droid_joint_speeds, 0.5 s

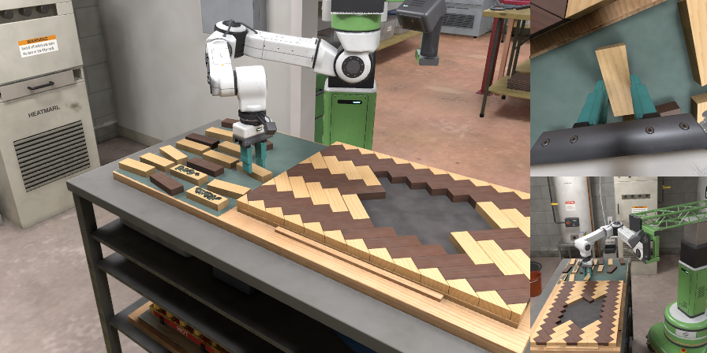R joints 91 101 -94 109 -81 82 -34, 668 -245 51, 0 0 -100, 77 -64 0, 35. Torso joints 325. Base. Camera 1833 -21 618, -88 -15 -45, -16 99 -2

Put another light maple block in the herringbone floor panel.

[-0.01, 0.07, 0.08, 0.02, 0.09, 0.05, 0.07, 0.72, 0.000, 0.000, 0.000, 0.000]
